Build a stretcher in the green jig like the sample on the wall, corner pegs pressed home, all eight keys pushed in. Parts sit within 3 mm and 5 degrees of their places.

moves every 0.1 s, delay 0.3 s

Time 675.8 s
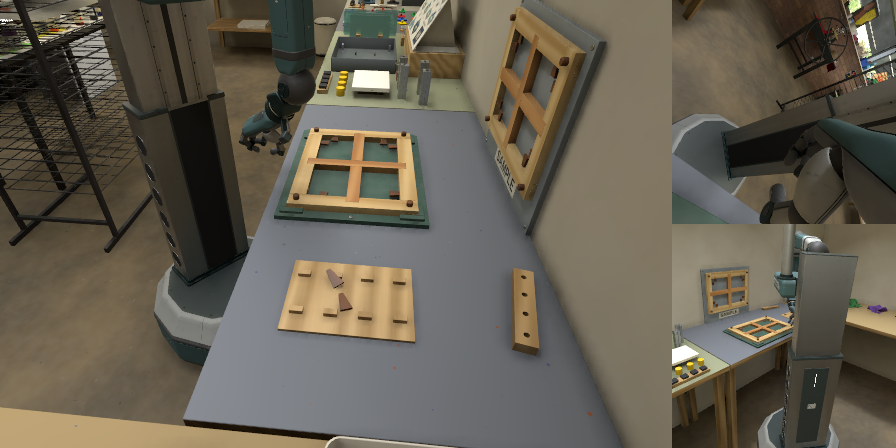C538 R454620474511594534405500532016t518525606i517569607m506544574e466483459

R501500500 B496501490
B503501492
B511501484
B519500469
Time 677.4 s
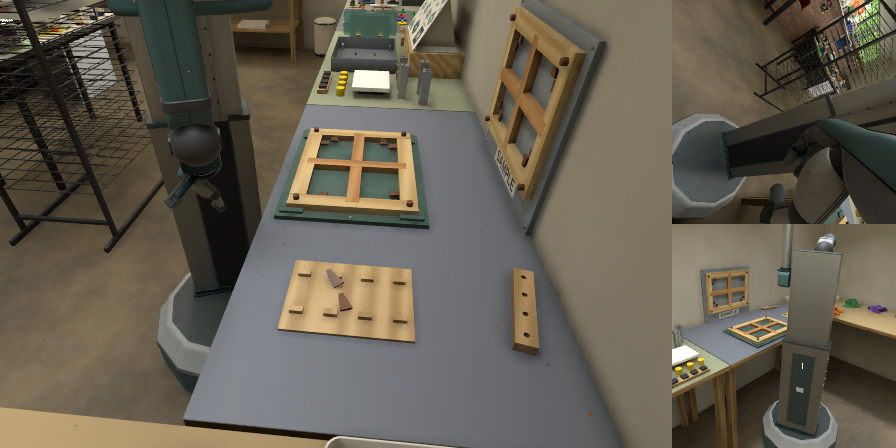C538 R434620414527594523435500576016t518525606i517569607m506544574e436482391

B537497451
B529497462
R501500501 B521498472
B512498485
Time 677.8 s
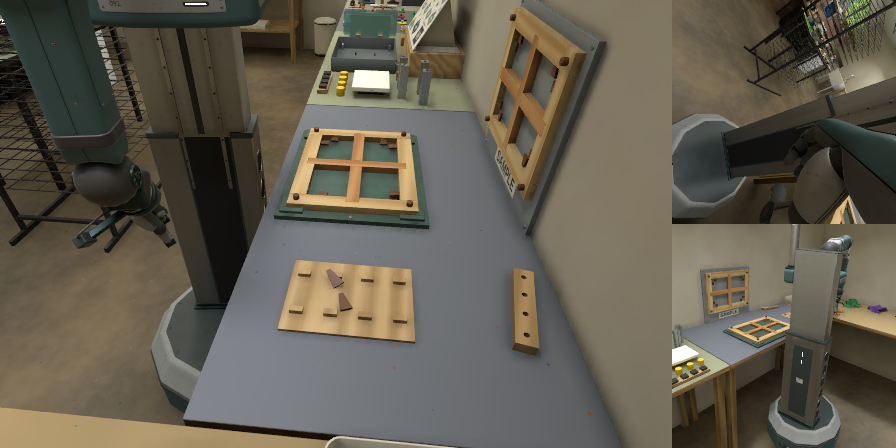C538 R420621391531593517451500587016t518525606i517569607m506544574e419483370

B505498497
B503498505
R501499501 B505498514
B509498524
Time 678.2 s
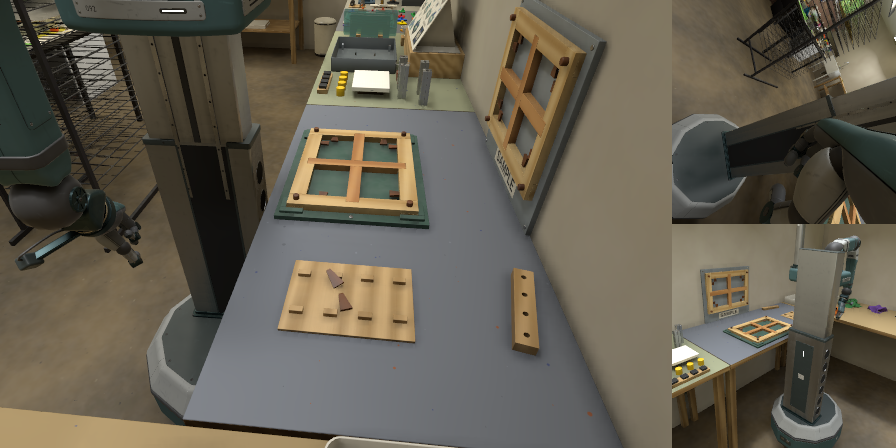C538 R415621383532593515457500590016t518525606i517569607m506544574e414483364

B514499535
B518499546
B521499557
R501500500 B523500566
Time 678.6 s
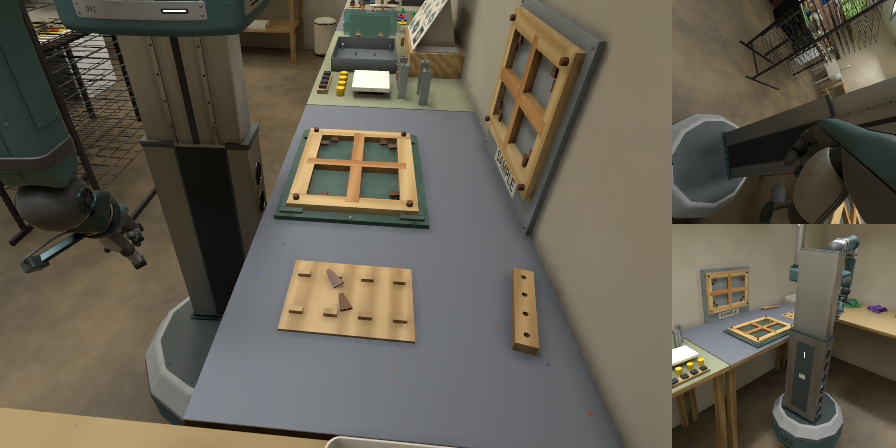C538 R418620380531594516453500588016t518525606i517569607m506544574e419482360

B526500575
B529501582
B531502589
B532502593
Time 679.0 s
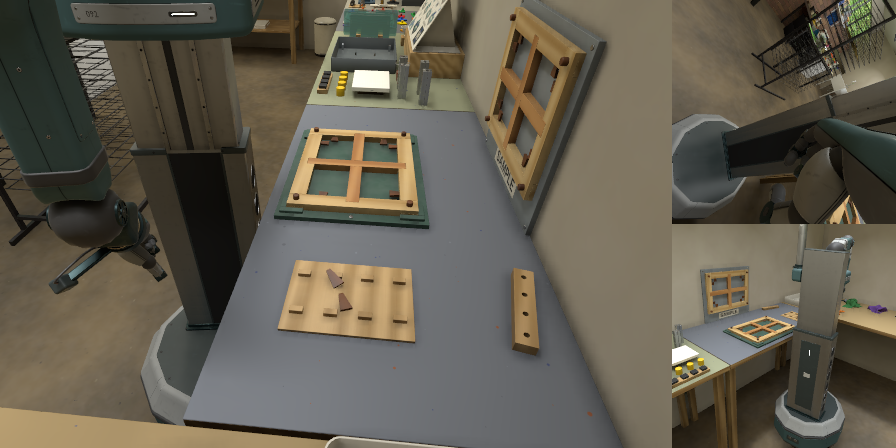C538 R430620373528594521441500581016t518525606i517569607m506544574e435482353

B533503594
R501500501500500500500 B534503596
B534503596
B534503592
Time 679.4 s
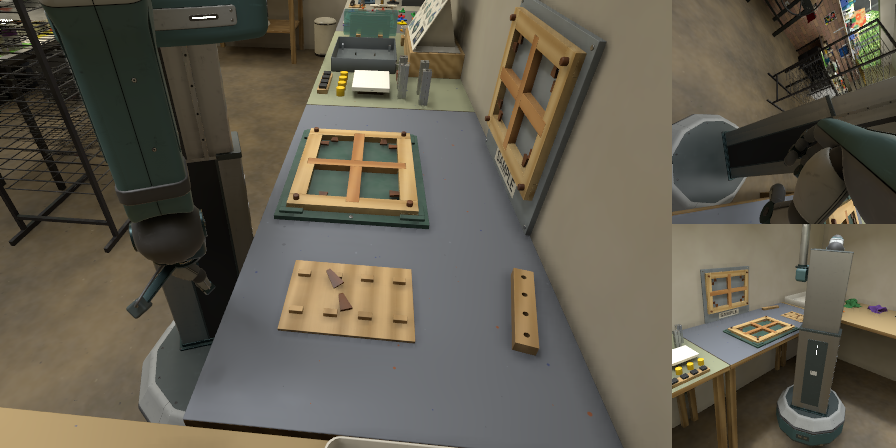C538 R450620366523594527424500565016t518525606i517569607m506544574e460482347

R500500500 B533504590
B532504587
B530503580
B528503571
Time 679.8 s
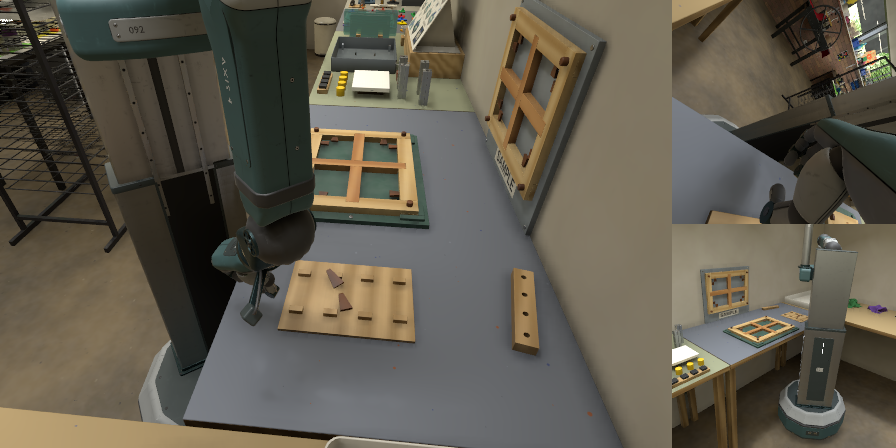C538 R474620364515594531410500544016t518525606i517569607m506544574e488483348

B525503565
R499500500 B522503558
B519502547
B515502536
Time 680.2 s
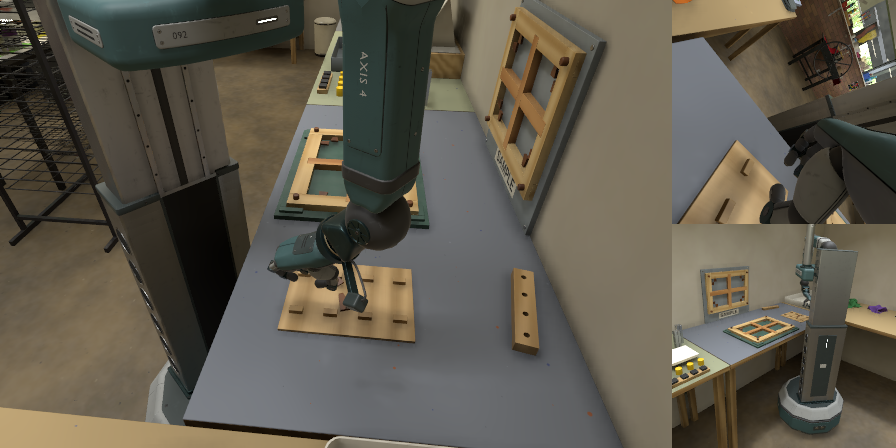C538 R494621367508594534403500524016t518525606i517569607m506544574e511483355

B511502527
R499500499 B507502517
B504502507
hold
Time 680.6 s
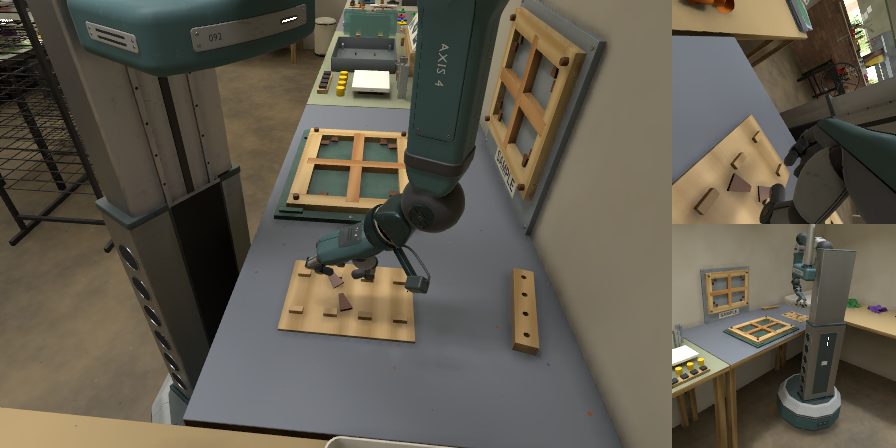C538 R506621371503594535401500510016t518525606i517569607m506544574e523483360

hold
hold
hold
R497517501 B500500500
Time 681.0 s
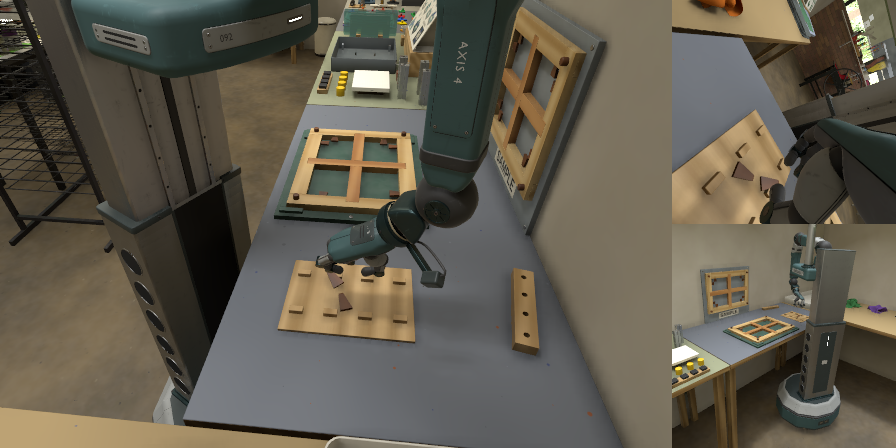C538 R508621371503594535400500508016t518525606i517569607m506544574e524483360

R494533502500501500500
R493536503
R494530502
R496518501
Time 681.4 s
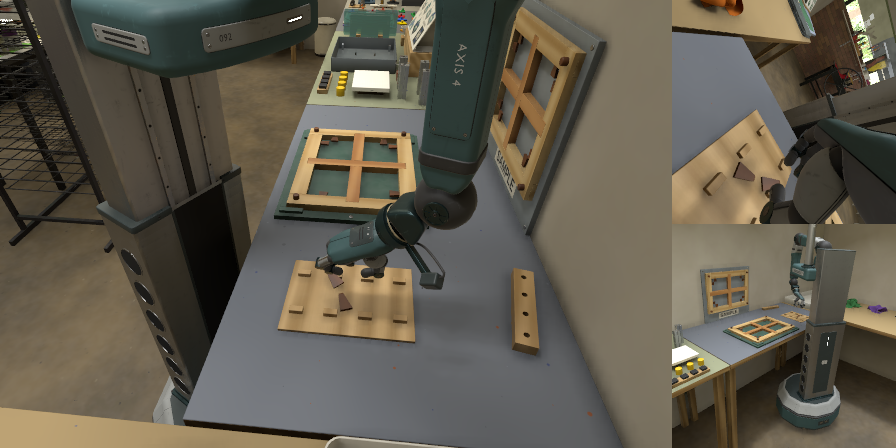C538 R507625371503594535400500509016t518525606i517569607m506544574e524489360

hold
R500500500
hold
hold
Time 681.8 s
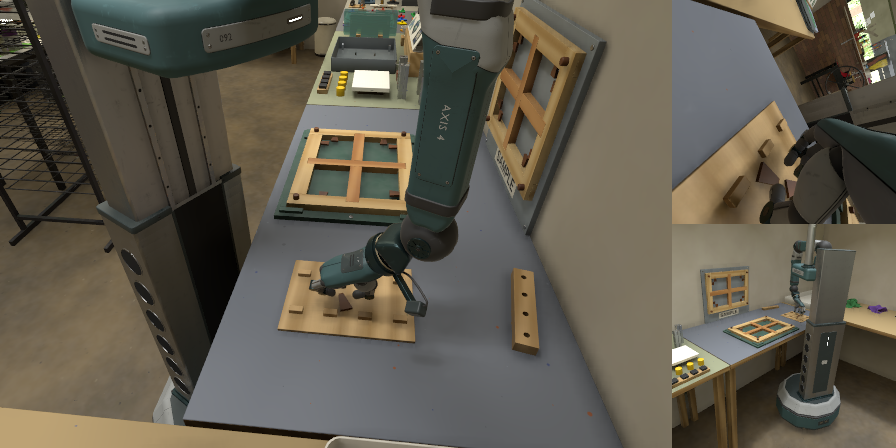C538 R505636372503594535400500509016t518525606i517569607m506544574e524498359

hold
R500501500
R500504500
R500507500499500500500
R500509500
R500510500
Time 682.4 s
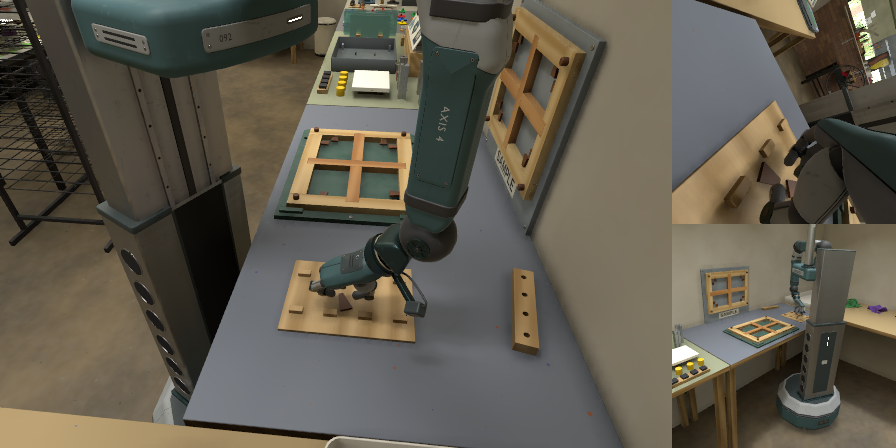C538 R505636372503594535400500509016t518525606i517569607m506544574e524498359

R500507500500500500500
hold
hold
Rt500505501i500496501
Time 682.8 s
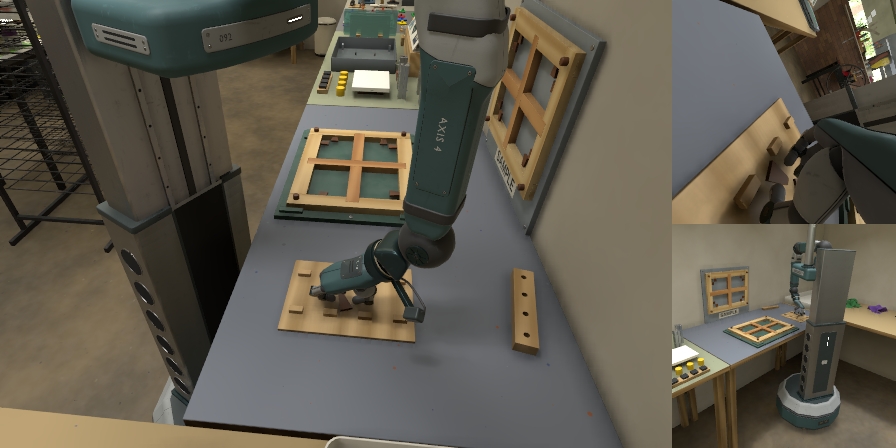C538 R505640372503594534400500510016t518525606i517569607m506544574e524501359

hold
Rt500504500i500496500
Rt500502499i500495500
Rt500502499i501495500
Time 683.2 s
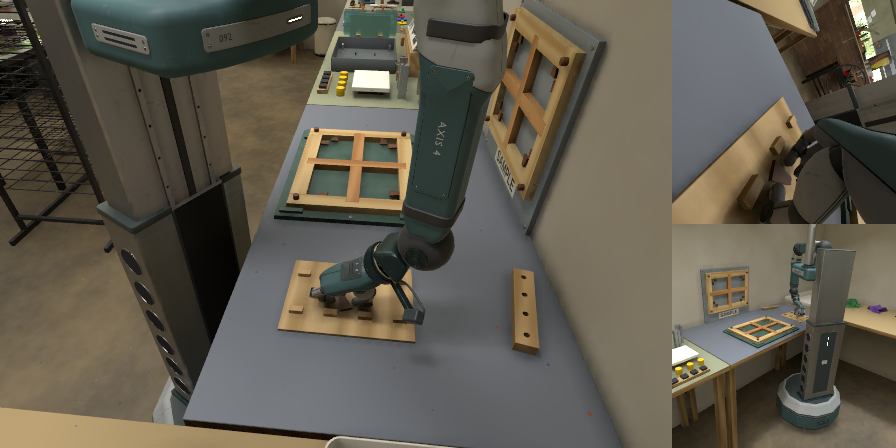C538 R505640372503594535400500510012t518528607i517566608m506544574e524502360

Ri501495500
Rt500502500i501495500
Rt500503500i500495500
Rt500499500i500499500
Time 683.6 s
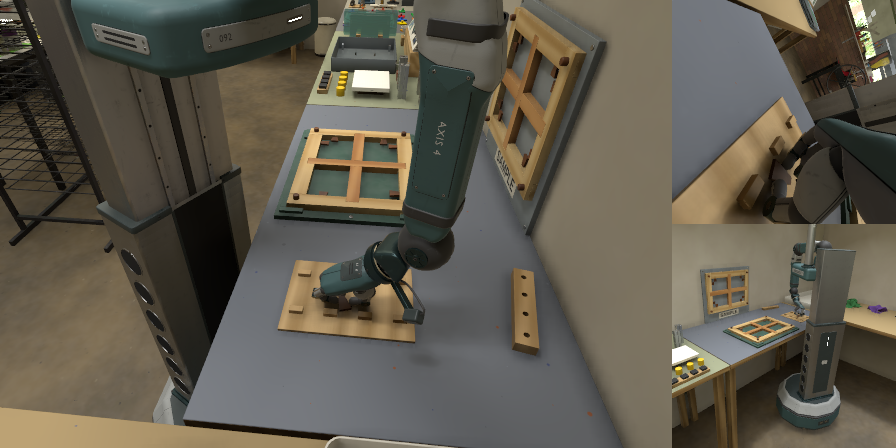C538 R505640372503594534400500510007t518531606i518561608m506544574e524502360

Rt500502499i500498499m500500498
Rt501504497i501496497m500500497
Rt500502499i500499499m500500497
Rt501504499i501496499m500500497
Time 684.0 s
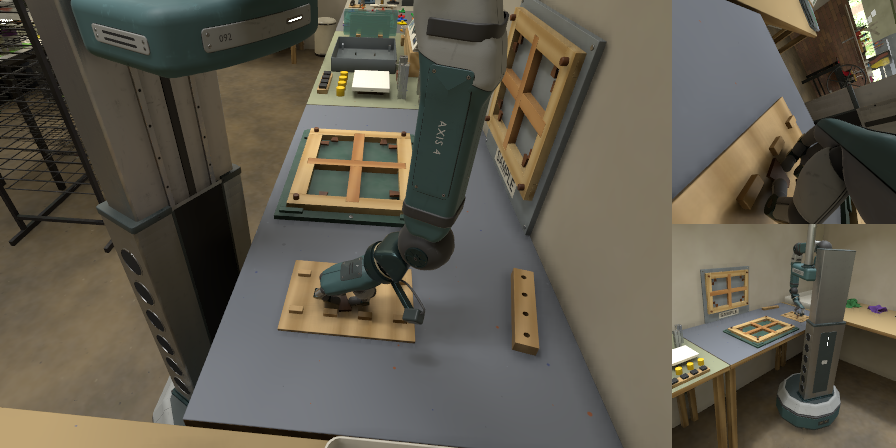C538 R505640372503594534400500510005t517531606i518559608m506544574e524502360

Ri501495498m500500497
R500501500m500500497
Rt500505498i501494497m500500497
Rm500500497
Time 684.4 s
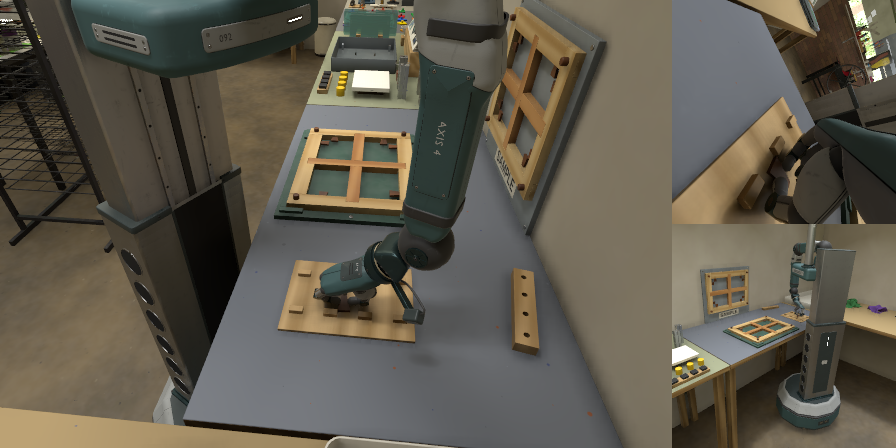C538 R505640372503594534400500510003t518533606i519559608m506544570e524502360

Rm500500497
R500500500
R500496500m500500497
R500491500
R500485500
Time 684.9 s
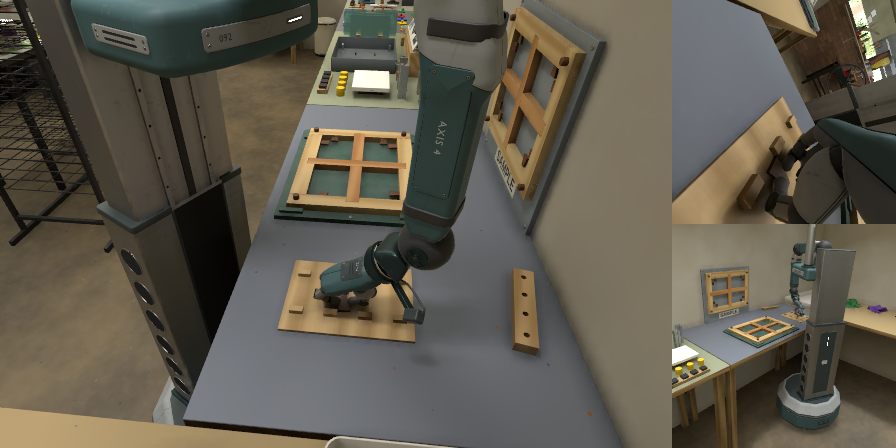C538 R505640372503594534400500510003t518533606i519559608m506544566e524501360

R500482500t500503499i500496499m500501499
R500487500t500502499i500497499m500501501
Rm500500502
Rm500500503
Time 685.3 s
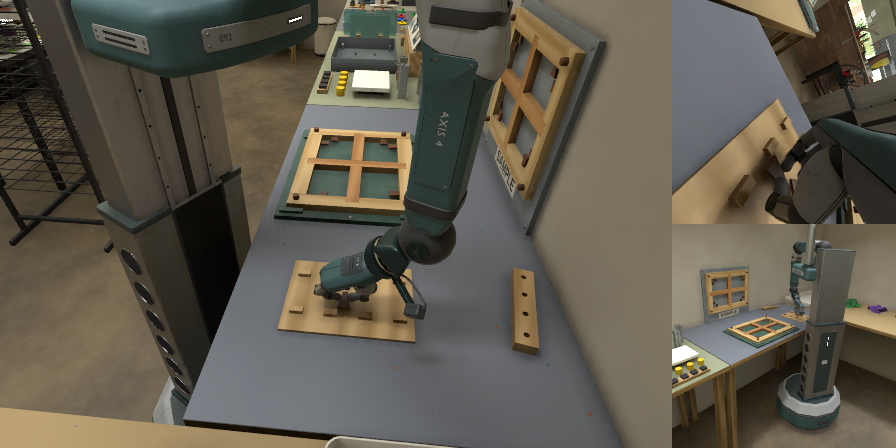C538 R505635372503594534400500510003t518533606i519558607m506544563e525496360

hold
R500499502500499500500
R505495510500495500500
R511492522499490500500
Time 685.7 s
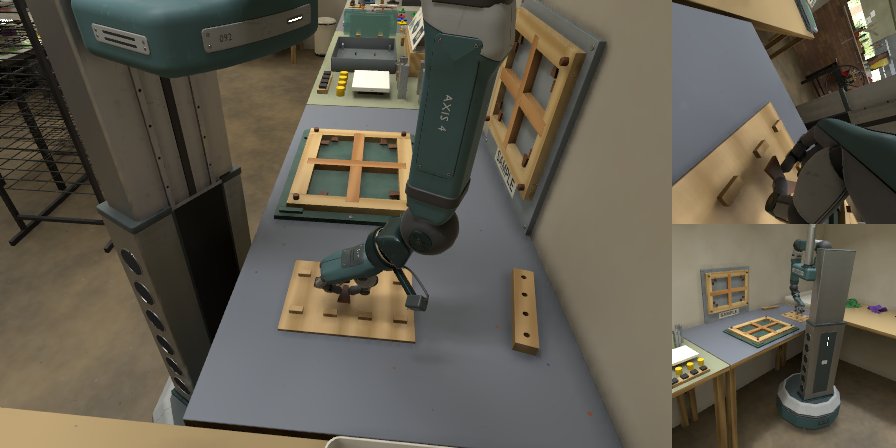C538 R505633372503594534400500510003t518533606i518558608m506544565e525495360

R519493538498483500500
R524496550497478500500
R527497555498476500500m500500501
R527497555498477499500t500503498
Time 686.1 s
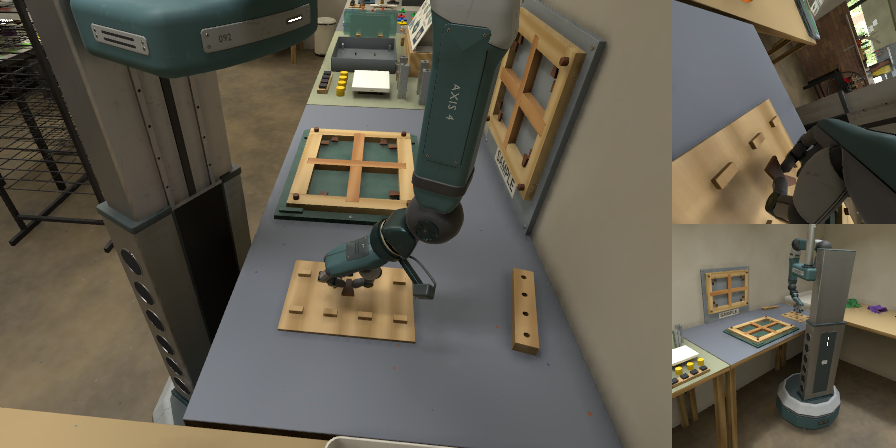C538 R507631377501594534400500502003t518533606i518558608m506544566e528493366

R527497554498479499500i501496498m500500499
R527497554498481499500t500504498m500500498
R528498554498483499500i501495498m500500497
R528498553499485498500t500505497i501494497
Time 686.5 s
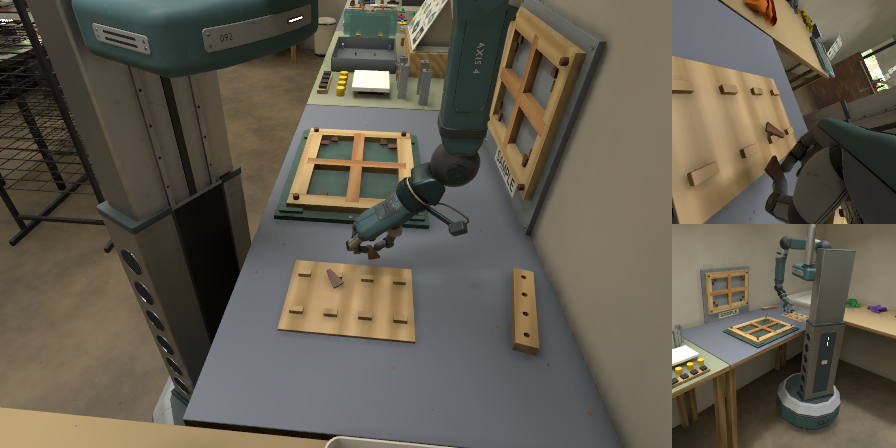C538 R520630402489596527406499465003t518534606i518558608m506544566e536492405

R527498552499487498500m500501498
R526498549499489498500t500506497i501493497
R521498540499492499500
R515499528500495499500
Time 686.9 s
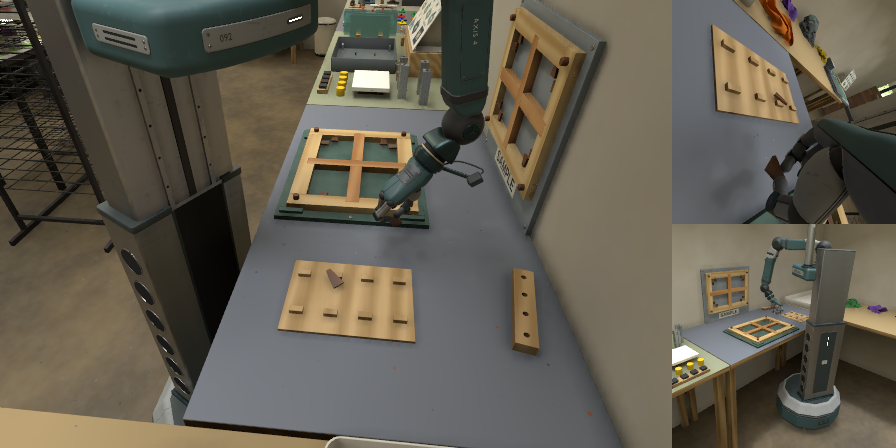C538 R532629425485597521417499444003t518534606i518558608m506544563e532494428

R509499513
hold
hold
hold
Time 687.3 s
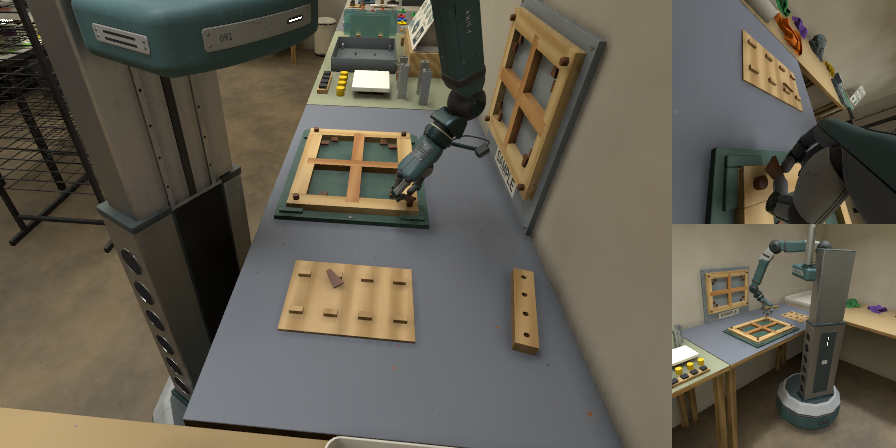C538 R540628440484597517424499435003t517534606i518558608m506545563e529498436

hold
R500500500500500500500
R500501500
R500504499
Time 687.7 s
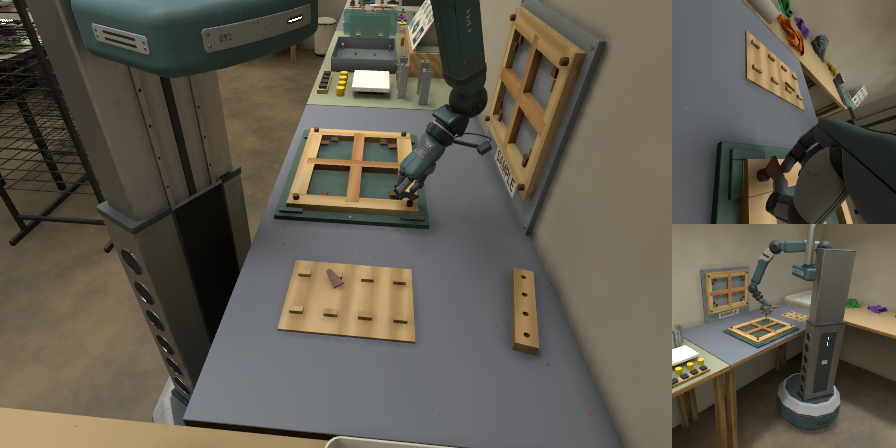C538 R541628441485597518424500435003t517534606i518558609m506545563e529498436

R500506499
R501506499
R501504500
hold
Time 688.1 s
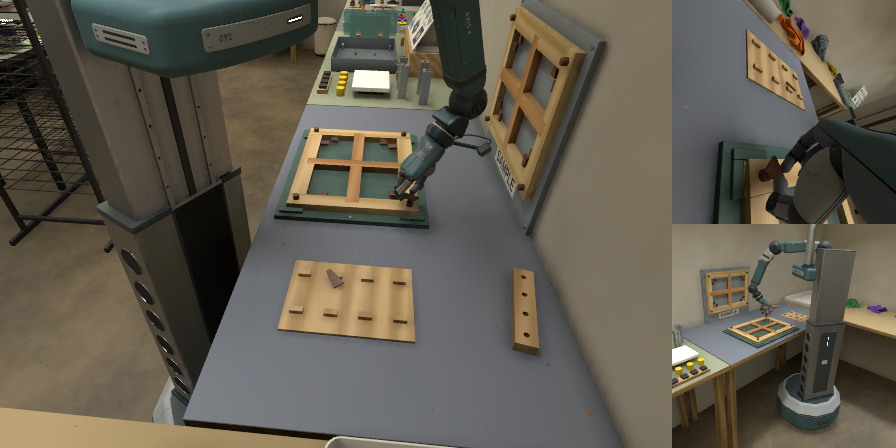C538 R541630440484597518424500435003t517534606i518558609m506545563e529500436

hold
hold
Rt501503499i501497498
Rt501500500i500499500
Rt500498500i500502500
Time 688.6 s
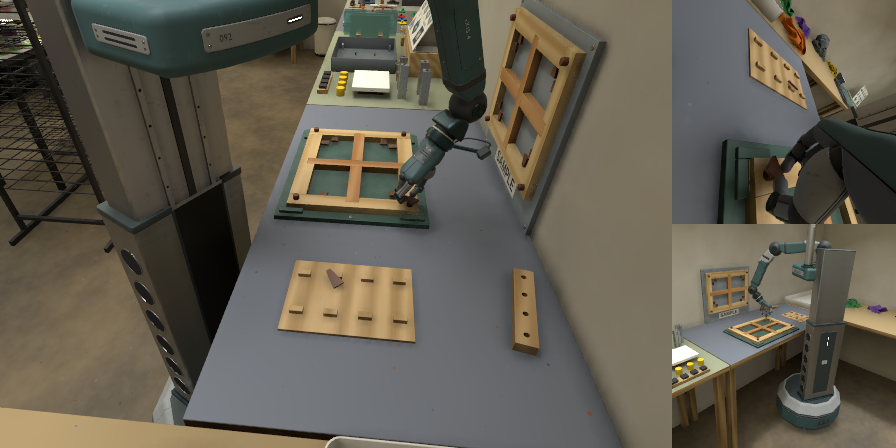C538 R541631440484597518424500435003t517534606i518558609m506545563e529501436

Rt499495501i499505500
Rt499491500i499511499m500499503
Rt499494500i499509499m500499506
hold
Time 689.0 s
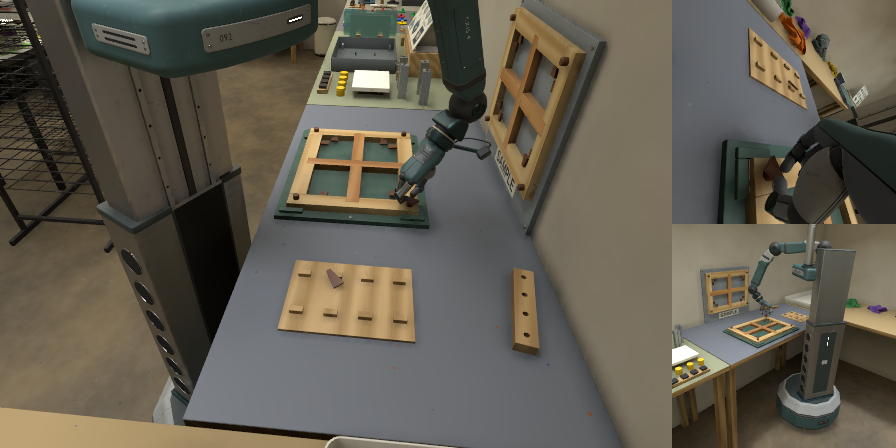C538 R541631440484597518424500435004t518533606i518559608m506545563e529501436

Ri500501500m500500506
R500497500m500500506
R500491500m500499505
R500486500
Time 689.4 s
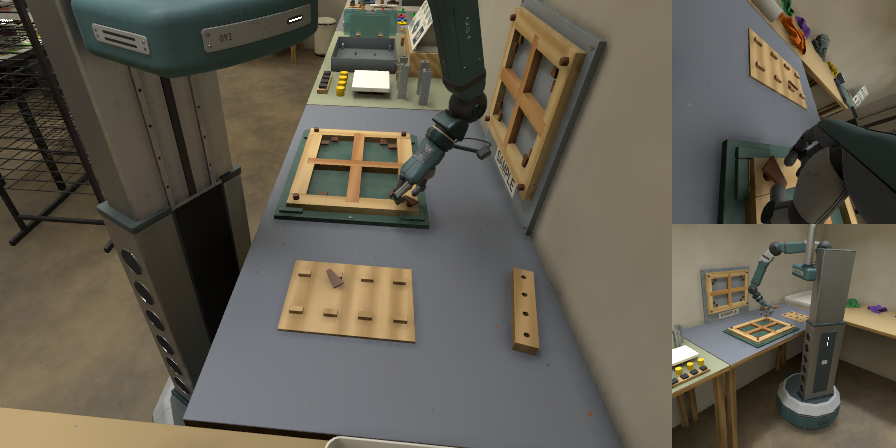C538 R541631440484597518424500435016t517526606i517569608m506544569e529501436

R501485500
R500488500m500500501
hold
hold
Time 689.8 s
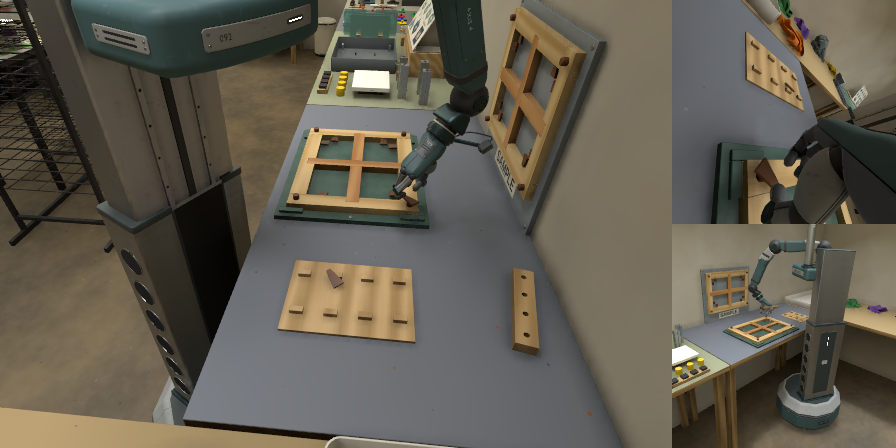C538 R541626440485597518424500435015t517526606i517568608m506543574e529496436

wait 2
Rt501498504i499504506
Rt501488514i497515515
Rt502474517i498529516
Rt500467512i499531509
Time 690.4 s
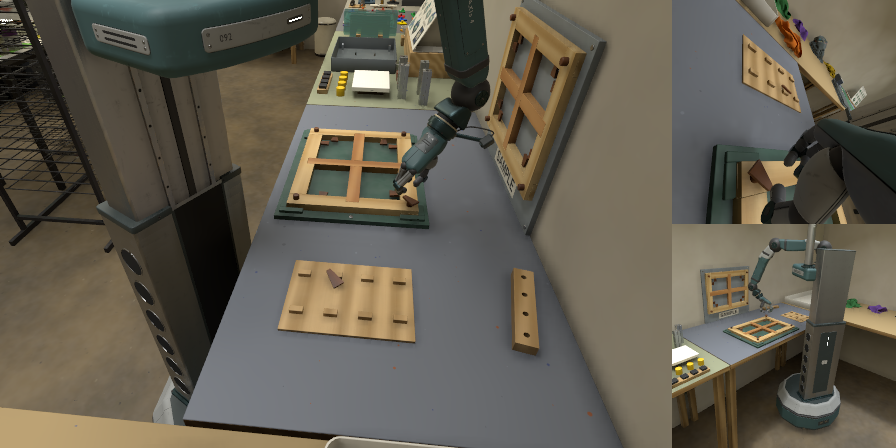C538 R541624441484597518424500435015t517526606i517568608m506543574e529495436

Rt498475504
Rt497487500i501509499
Rt498494499
hold
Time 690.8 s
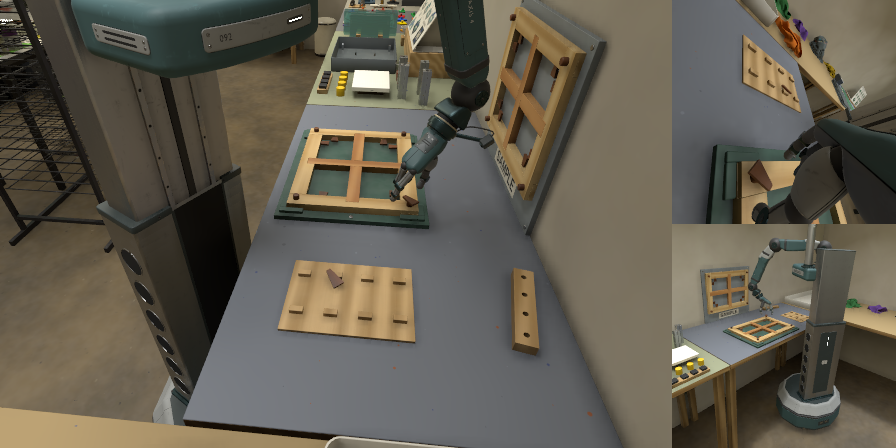C538 R541624441484597518424500435060t518497624i515601625m506543574e529495436

R500500499t500509501i500495501
R502504498502498501500t500511501i500487501
R503508498503496502500t500515501i500488501
R502509499503497502500t500511500i500492499
R502508500t500511500i500492499
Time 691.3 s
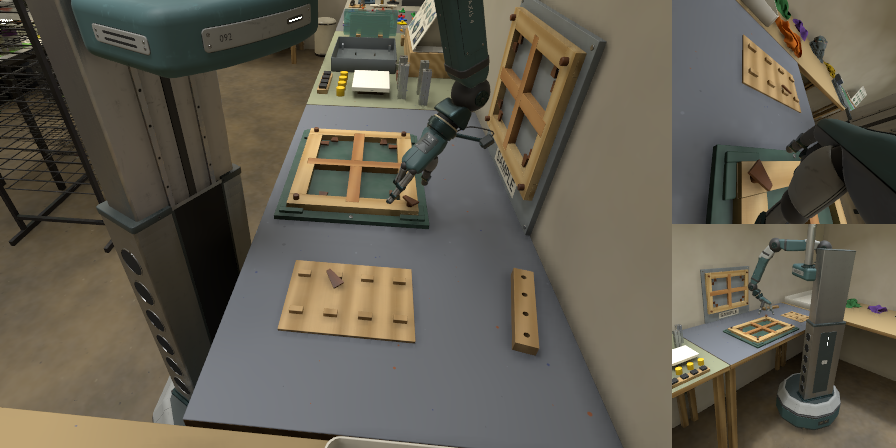C538 R541625440484597518424500435064t516493624i515600625m506543574e529496435

R500505500t499513500i499490500
Rt500512500i500488500
Rt500511500i500488500
Rt500509500i500488500
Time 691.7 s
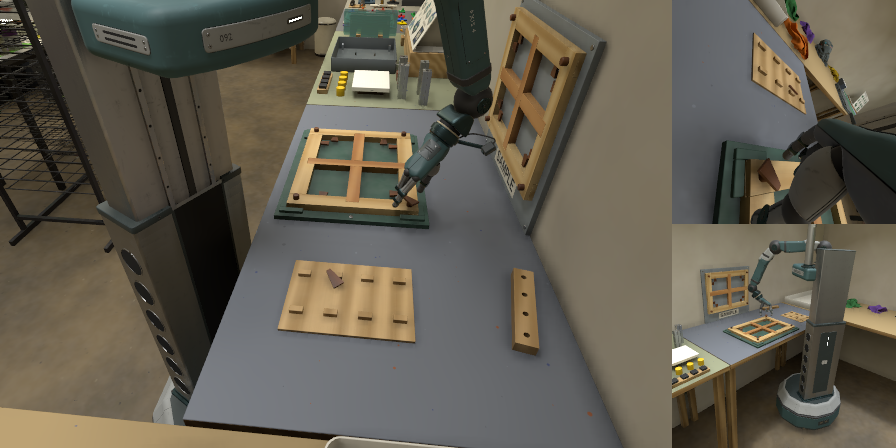C538 R542628440482596521426501432042t516508625i515587625m506543574e530500435

Rt500508500i500490500
Rt500504500i500495500
Rt500503500i500496500
Rt500501499i500497499
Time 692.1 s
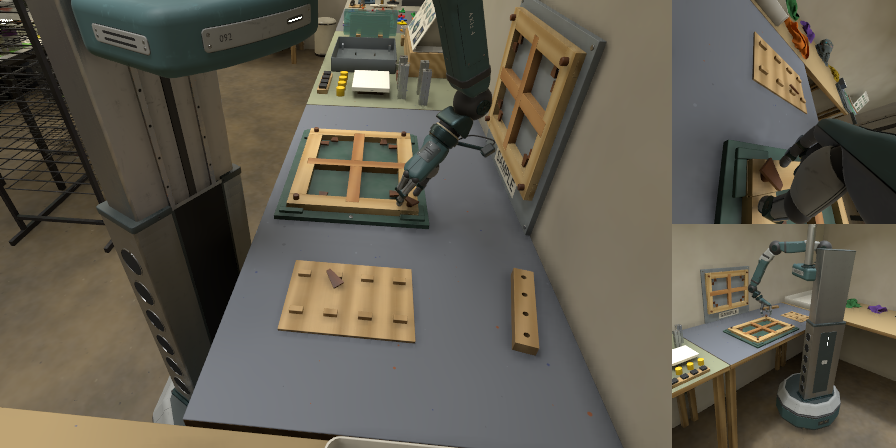C538 R542628440482596521426501432022t515521625i515572626m506543574e530499435

Rt500504500i500495500
Rt500505500i500495500
hold
Rt500505500i500495500
Rt499505500i500494500
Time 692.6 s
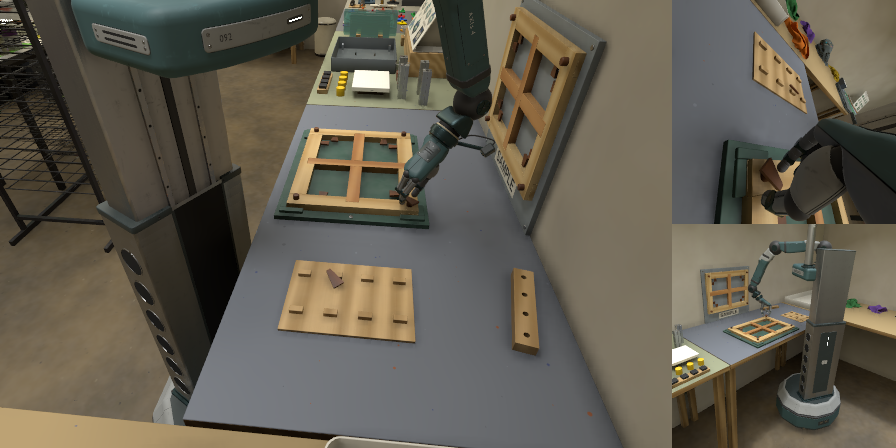C538 R542628440482596521426501432014t515526624i515566625m506543574e530499435

Rt500505500
Rt500505500i501494500
Rt500501500i500497500
Rt500501499i500498499m500500499
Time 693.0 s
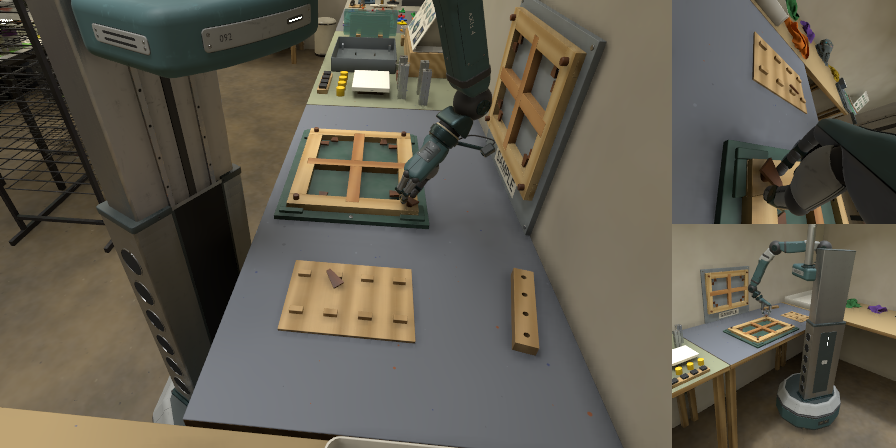C538 R542628440482596521426501432005t515531625i516560626m506543574e530499435

hold
Rm500500498
hold
hold
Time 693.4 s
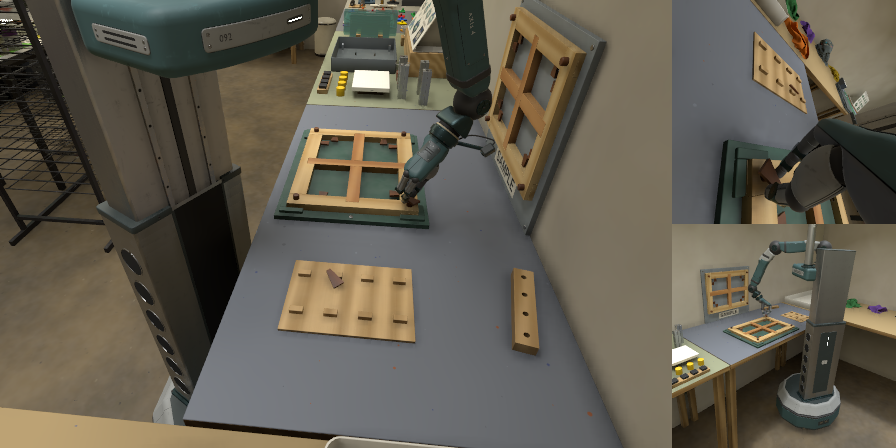C538 R542628440482596521426501432003t515532625i516558626m506543574e530499435

R500495500
R499490500
R495489501500498501500
R488492503501496502500
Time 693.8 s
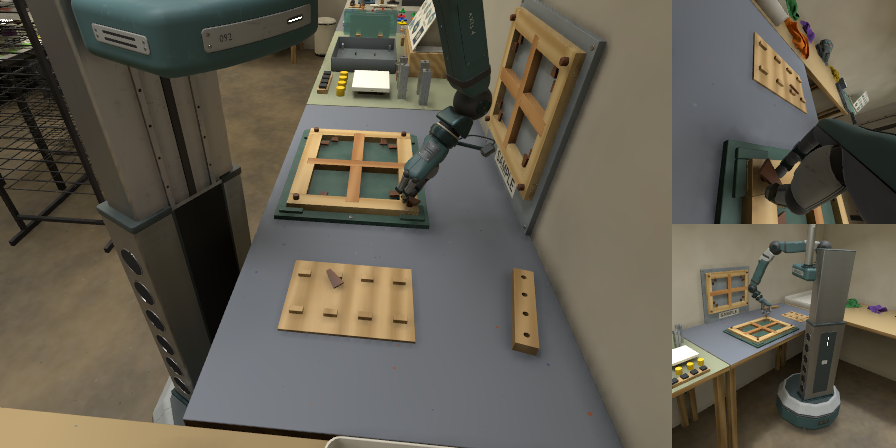C538 R542628440482596521426501432004t515532624i516558625m506544573e530499435

R473498508502492502500
R458503512502487503500
R449505515503483505500
R445507516503480505500
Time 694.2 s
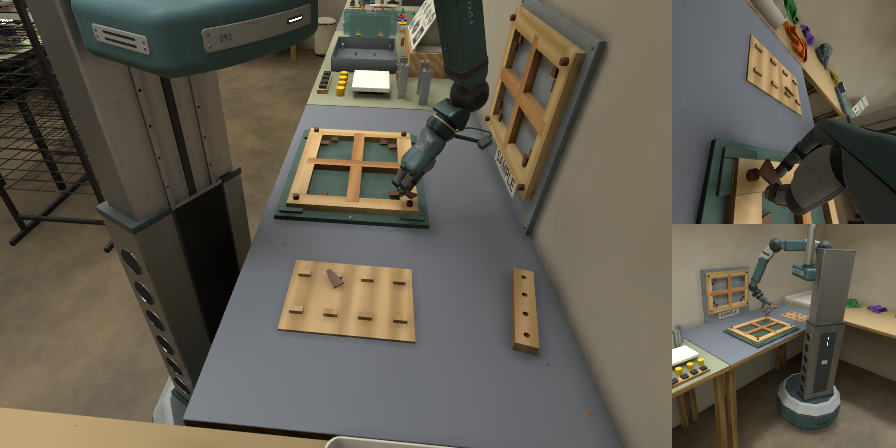C538 R536625442479595521431500428004t515532624i516558625m506544573e528494438

R444507517503479505500
R444506516503477506500
R446506516502476506500
R449507515502476506500
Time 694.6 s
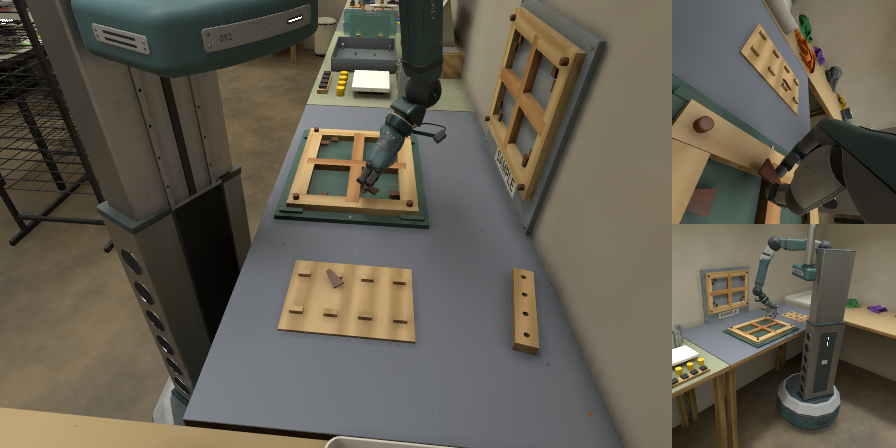C538 R516627449469593518450500413004t515532624i516558625m506544573e523492448

R461510512501481505500
R475513507501487503500
R489512503
R498509500
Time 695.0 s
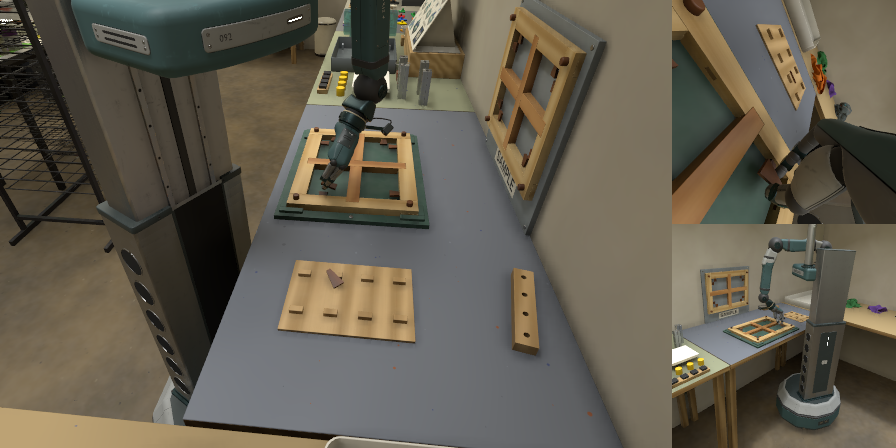C538 R491630456456590506485500401004t515532624i516558625m506544573e504495469

hold
hold
R500500499500500500500
hold
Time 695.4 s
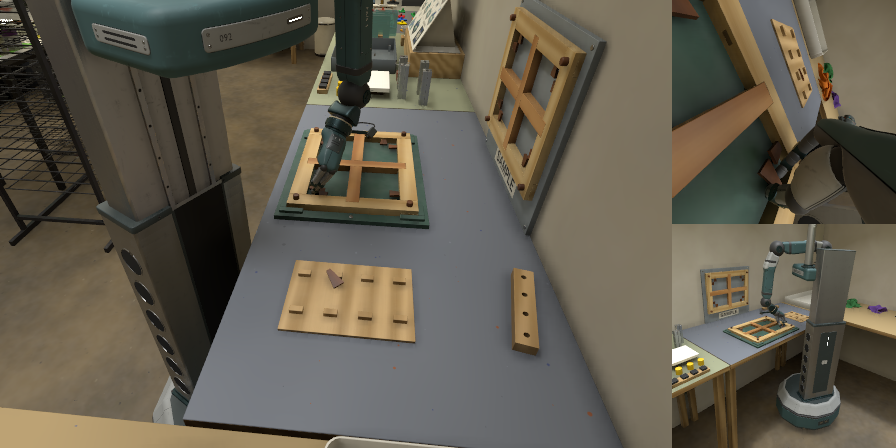C538 R488634457455589504491500400004t515532624i516558625m506544573e501498471

hold
hold
R499501500
R498502500500499500500
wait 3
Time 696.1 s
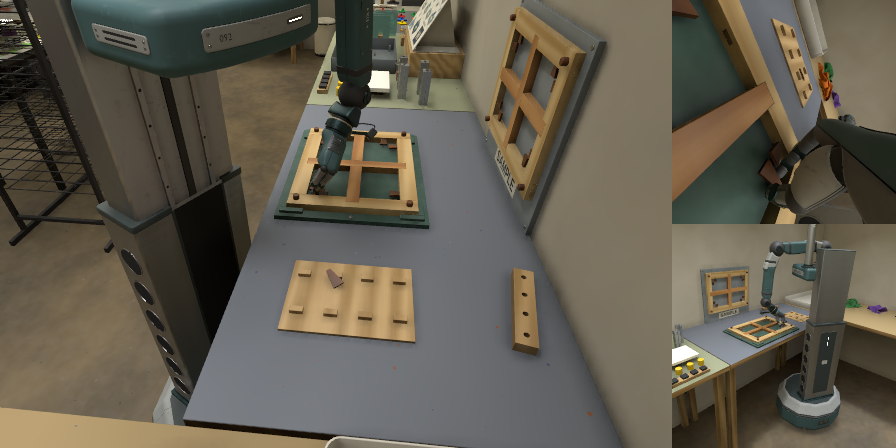C538 R488635457455589504491500400003t515532624i516558625m506544573e501499471

R500501500498502499500
R499501500496503498500
hold
R499501500499501499500
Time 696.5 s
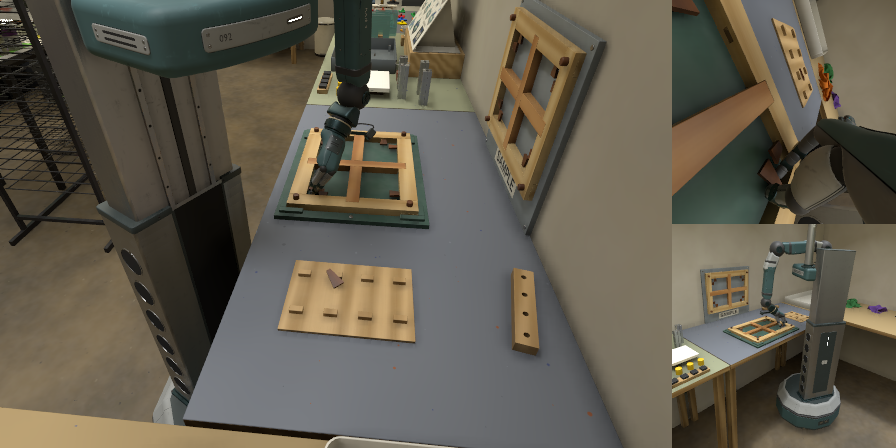C538 R488635457455589504491500400003t515532624i516558625m506544573e501499471

R499501500
R498501500500500499500
hold
hold
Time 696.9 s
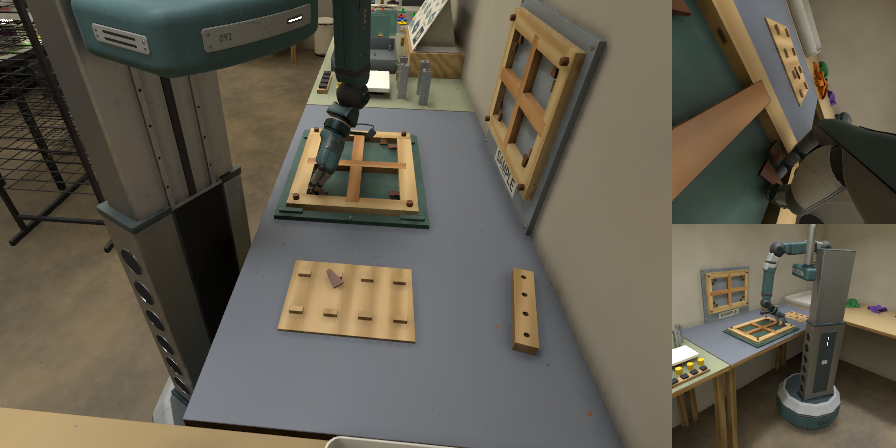C538 R488635457457590502488497401003t514532624i516558625m506544573e500500472

hold
R498501500
hold
R498501500
